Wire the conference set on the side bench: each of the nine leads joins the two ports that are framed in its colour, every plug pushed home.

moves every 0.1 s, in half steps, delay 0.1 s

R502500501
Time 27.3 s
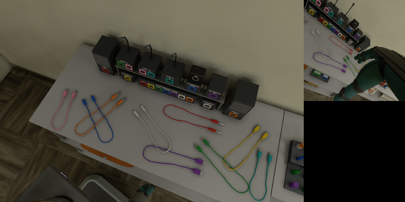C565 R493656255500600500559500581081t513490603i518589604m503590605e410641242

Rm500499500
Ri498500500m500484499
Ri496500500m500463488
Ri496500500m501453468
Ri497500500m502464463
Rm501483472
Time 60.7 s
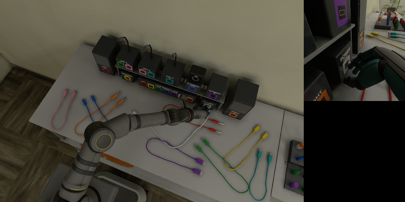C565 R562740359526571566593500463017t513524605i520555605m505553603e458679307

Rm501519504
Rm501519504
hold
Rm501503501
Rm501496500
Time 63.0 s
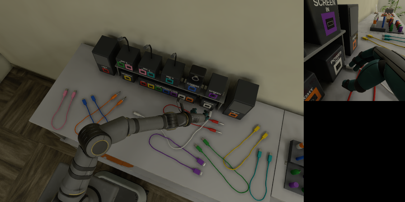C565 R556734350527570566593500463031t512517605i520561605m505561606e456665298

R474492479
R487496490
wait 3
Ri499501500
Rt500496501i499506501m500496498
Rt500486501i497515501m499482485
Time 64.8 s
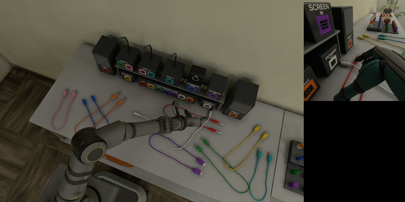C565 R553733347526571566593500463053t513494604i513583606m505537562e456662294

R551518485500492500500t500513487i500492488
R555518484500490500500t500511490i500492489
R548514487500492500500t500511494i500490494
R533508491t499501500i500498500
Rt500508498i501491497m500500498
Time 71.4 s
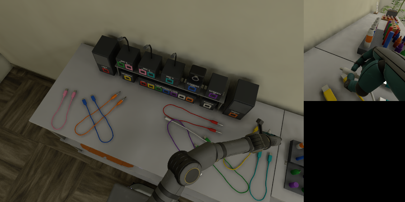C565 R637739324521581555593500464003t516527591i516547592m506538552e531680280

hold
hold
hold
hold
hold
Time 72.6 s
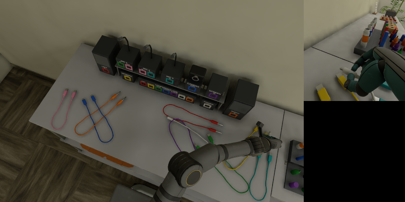C565 R630738320522580555593500464003t516527591i516547592m506538552e525670277

R384498489498500501500t500510495i501492495
R379498515t501511495i502490494
R379498535498502501500t501512494i502489493
R379498548498502501500t502513493
R377498552t502515492i503487491
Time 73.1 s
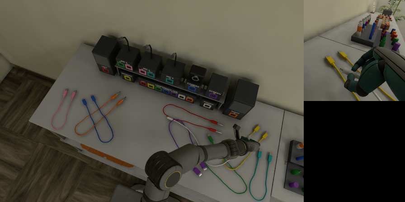C565 R604737321522581555593500464002t515527591i516547592m506538552e503663279

R377496552
R378496551
R382498553498502501500
R387500556
R405508570
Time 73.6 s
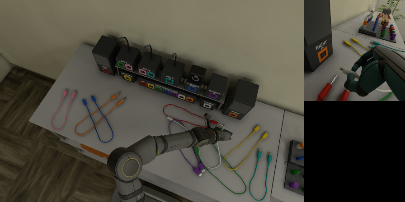C565 R577737332522581554593500463002t515527591i515547592m506538552e474674282

R428516581t501511495i502490494
R462524583t500507496i501493496
R486524578t500508496
R503518558
R507510537t501510496i502492495
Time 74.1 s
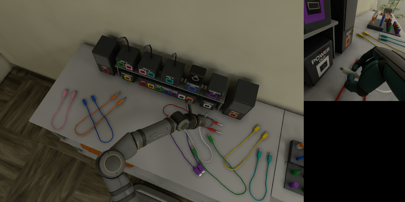C565 R565741350522582553593500462003t515527591i515547592m506538552e469688287

Rt501508496
Ri501493496
hold
hold
hold
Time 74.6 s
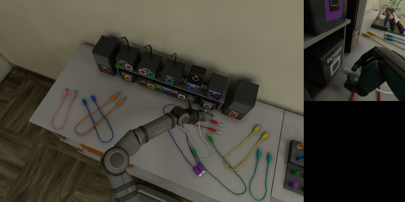C565 R566742353522582554593500462002t515527591i515547593m506538552e470689288

hold
R504498499
hold
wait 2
R501498504494498502500
R503496508491498504500
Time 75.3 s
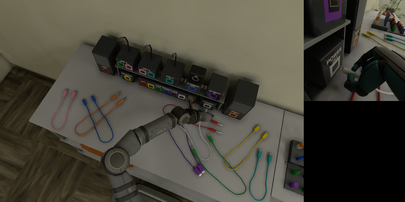C565 R566742353522582554593500462002t515527591i515547593m506538552e471689288

R504494509492498503500
R504496509
R504498509
R506500508t500507497
R505500506
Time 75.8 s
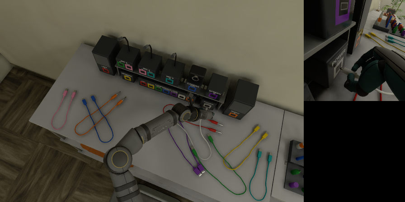C565 R567741355520584550593500463002t515527591i515547593m506538552e473689289

R505500506
hold
Rt500508496
Rt501509496i502491495
Rt501511495i502490494
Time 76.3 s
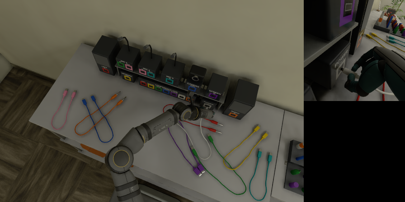C565 R567741356520584550593500463003t514527591i515547593m506538552e474689289

Rt501512494i502489493
Rt502513493i502488492
hold
Rt503512494
Rt502508496i502492495
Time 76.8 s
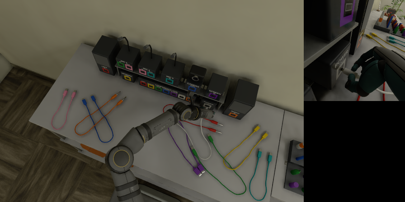C565 R567741356520584550593500463002t514527591i515547593m506538552e474689289

Rt502509496
R501498502497506502500i502491494
R501498504496508501500t502511495i501490494
R502498506496508501500t502513493i501489492
R503500508t502514492i501487491
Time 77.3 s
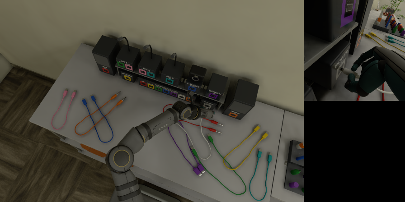C565 R567741356521585548592500460002t514528591i518546593m506538552e475691290

R503500510t503515492i500486490
R503500510t504517490i501484488
R503500510t505519489i503483488
R503500510
Rt504519488
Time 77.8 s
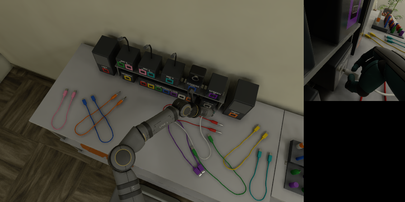C565 R568741357521585547591500459003t514527592i515546592m506538552e476692291

Ri504484489
Rt501515492i502488493
Rt501514492i503488492
hold
Rt501515491i503487491
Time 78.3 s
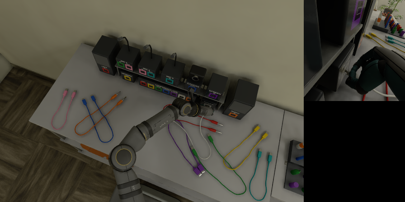C565 R568741358521585548591500459000t516533589i516541590m506538552e476692291

hold
R502500499
Rt501511494i502492494m500500502
Rt500499499i500504499m500499504
Rt499490501i499514501m500498507
Rt498489502i498515502m500499505
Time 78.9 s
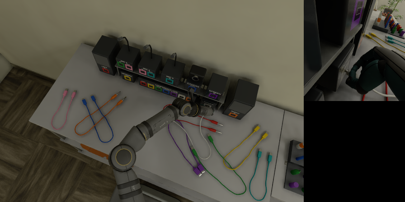C565 R568741358521585547591500459000t516533589i516543590m506537555e476692291

Rt499491501i498511502m500500505
Rm500500504
Ri500501500
hold
Rt500501500i500499500
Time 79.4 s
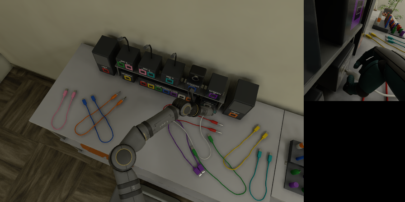C565 R568741358521585548591500459009t514524590i514555592m506536562e476692291

hold
hold
hold
R499500496
R498500491
hold
hold
hold
R503498500
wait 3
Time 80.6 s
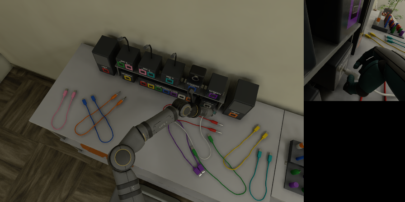C565 R567741357521585548591500459009t515524590i514555592m506536562e475692291

hold
R502496499
R500482493
R499466486
R509460478
R524464472
R543474471
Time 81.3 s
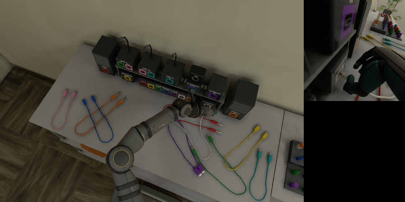C565 R568735355521585548591500459009t515524590i514555592m506536562e475687289

R553484468
R550492473
R538496481
R522500489
hold
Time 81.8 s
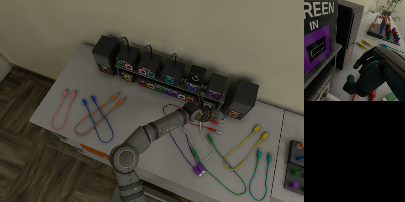C565 R578733349521585547591500460009t515524590i514555592m506536562e480683289

hold
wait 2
Rt500498504i500503505m499500504
Rt500489511i500514512m499503519
Rt499476514i502526513m499522536
Rt500471509i505526507m500542537
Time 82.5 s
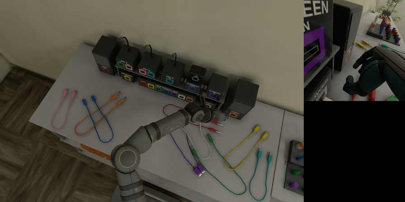C565 R578733349521585548591500459019t515518598i514564601m505536574e480683289

Rt499476503i505519501m500549524
Rt499487499i504510499m502533508
Rt499494499m501518500
hold
R500500500t499503501i500498501m500497500
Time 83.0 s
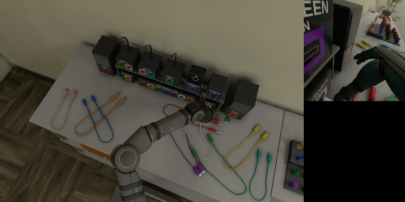C565 R578733349521585548591500459081t513490604i520588605m505587605e480683289

R490500500506500498500t499509501i500493500m500490500
R478500501509498496500t500515501i500488500m500488500
R471500501514498495500t500513500i501489500m500488500
R470500500514498495500t500510500i501489500m500488500
R470500500514498495500t500511500i500488500m500488500
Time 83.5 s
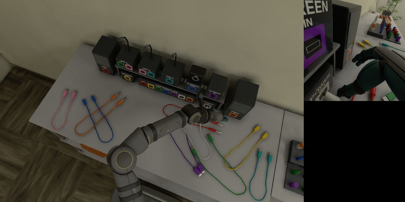C565 R574733349523582553592500460058t513504605i520575605m505575605e475683287

R470500500514498495500t500514500i500488500m500488500
R468500501514498495500t500512500i500488500m500488500
R468500501514498495500t500510500i500489500m500489500
R468500501514498495500t500503500i500494500m500495500
R473502500514498495500t500504500i500496500m500496500
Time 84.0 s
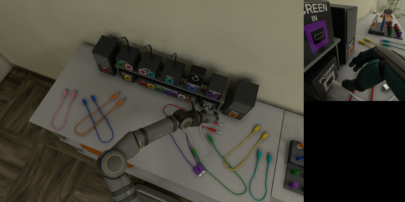C565 R567732350525575562592500462025t513520605i520558606m505557605e467683284

R483504500t500502499
R493508500t501512497i499494498m500494498
R500510503t500502499i500498499m500499499
R502510503t501509498i499495499m500496498
R504510502t499497501i500502501m500503501
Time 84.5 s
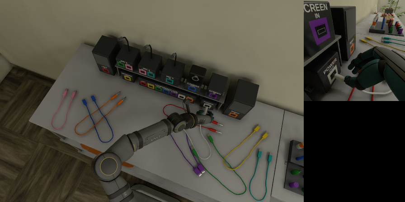C565 R564734350526571565593500463013t513527603i520552604m505552604e465684283

R504510502
R502510503
R502510503
R502510503
R504510502
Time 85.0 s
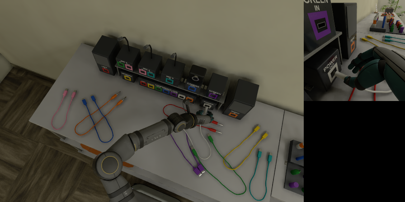C565 R564736351526571565593500462017t512525604i520554605m505555605e466685284

R502510503
R501510502
R501510502
R504510502
R504508502
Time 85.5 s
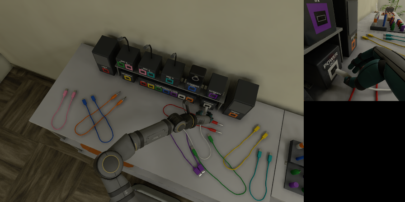C565 R564739351526571565593500462017t512525604i520554605m505555605e466686285

R503508500
hold
hold
hold
R500506497
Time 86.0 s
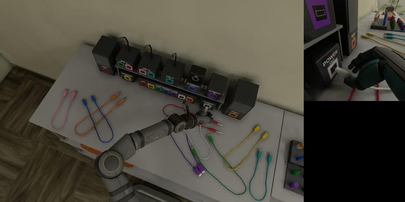C565 R565740352526571565593500462017t512525604i520554605m505555605e466687285

R499510496t500502500i500497500m500497500
Rt500504500i500495500m500495500
hold
R501500502t500504500i500495500m500495500
Rt500504500i500495500m500495500
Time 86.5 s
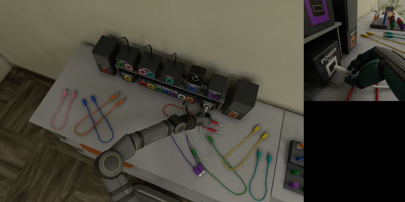C565 R564741351526571565593500462009t513528604i520549605m505550605e466687285

Ri500495500m500495500
Rt500504500i500501500m500495500
Rt500504500m500495500
Rt501505498i499495498m500497498
Rt501506498i499493499m500497498
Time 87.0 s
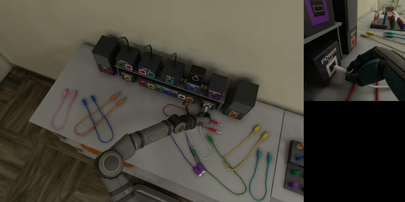C565 R564741351526571565593500462002t512532605i520548605m505544606e466687285

R503498500t501507498i499493499
R503492500i499494498m500496498
R501486502
R502488506
R503494510t501508497i499495498m499496498
